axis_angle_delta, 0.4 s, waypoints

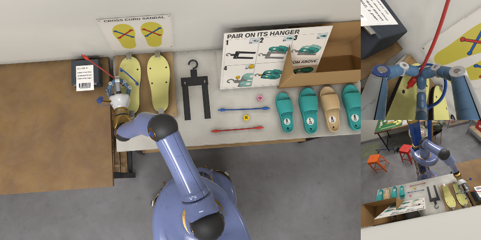R 721 127 846, 96 -19 -18, -11 -92 37, 4, tips 0 -12 133, 7 6 132, -7 5 132. Base. Camera 230 20 2160, 16 -6 -98, -37 -93 -1

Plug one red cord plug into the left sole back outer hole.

position: 0.0 0.0 0.0; gripper: 0.0; thumb: 0.0 0.4 -0.2; index: -0.1 -0.2 -0.1; middle: 0.2 -0.2 -0.2
base: 0.0 0.0 0.0
